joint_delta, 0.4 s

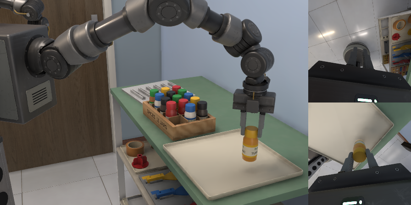R joints 9 121 -62 78 -43 39 76, 165 -814 919, 0 0 -100, -2 -100 0, 36. L joints 116 21 -115 102 -70 21 0, 526 167 932, 0 0 -100, 19 -98 0, 16. Torso joints 641. Base. Camera -790 -868 1375, 87 32 -36, 34 -94 -2

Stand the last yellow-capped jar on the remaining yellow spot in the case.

R504568590656472453610495 B500500500
